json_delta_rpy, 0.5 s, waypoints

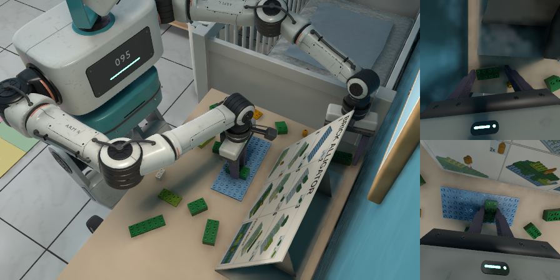R 437 87 24, 1 0 -100, 21 -98 0, 30. L 639 308 18, 5 -14 -99, -94 -35 0, 86. Base. Camera 799 -419 977, -41 45 -79, 77 64 -4

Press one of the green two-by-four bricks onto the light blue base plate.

{"right": {"position": {"x": 0.0, "y": -0.1, "z": 0.0}, "rotation": {"roll": 0.0, "pitch": 0.2, "yaw": 0.0}, "grip": 0.43}, "left": {"position": {"x": 1.2, "y": 0.5, "z": -1.5}, "rotation": {"roll": -0.1, "pitch": 0.3, "yaw": 0.0}, "grip": 0.36}}
